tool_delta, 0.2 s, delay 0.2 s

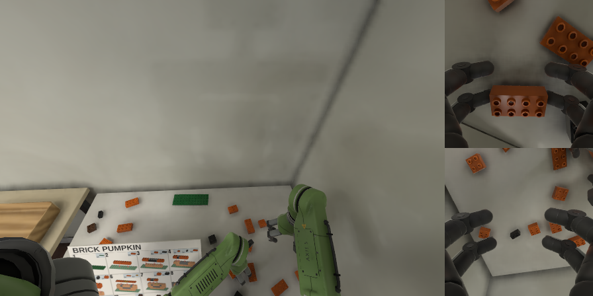R 225 675 240, 0 100 0, -99 0 13, 55, tips 18 -35 135, 18 35 135, -18 35 135, -18 -35 135. L 53 857 194, 6 100 5, 59 0 -81, 52, tips 18 34 133, 18 -34 133, -18 -37 132, -18 38 131. Base. Camera 1612, 0 69 73, 100 0 0

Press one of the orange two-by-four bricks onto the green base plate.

R501501500500500500501t500500500i500501500m500501500r500499500 L500501502500501500501t500500500i500500500m500512500r500488501 B500500500
